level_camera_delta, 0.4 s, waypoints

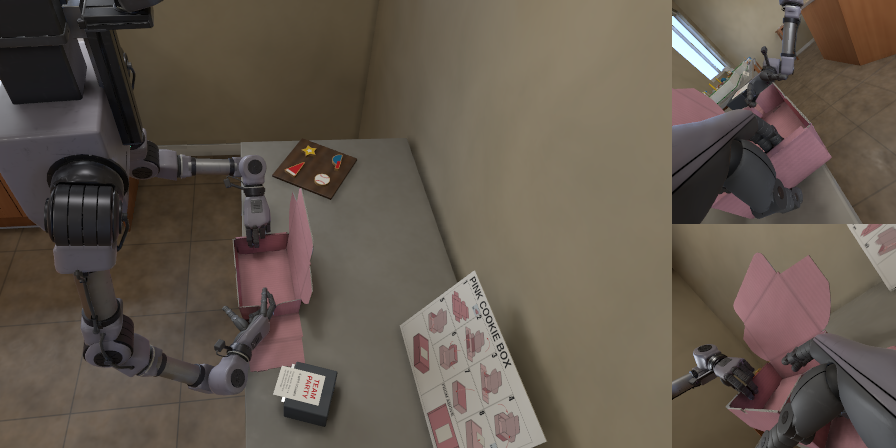R -151 1178 701, -38 14 92, 91 -15 40, 96, tips 15 -12 123, 26 105 125, 5 106 125, -11 40 66, -27 38 60. L -160 1198 944, 4 99 -10, -14 11 98, 38, tips 15 -20 124, 23 -74 126, 5 -73 125, -11 -40 75, -27 -38 59. Base. Camera 1252, 6 76 65, 100 -8 0

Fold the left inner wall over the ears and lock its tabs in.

R499500500500500500500t500500500i500501500m500500500r500500501l500500500 L500494498502500502499t500500500i500501499m500500500r500499495l500500500
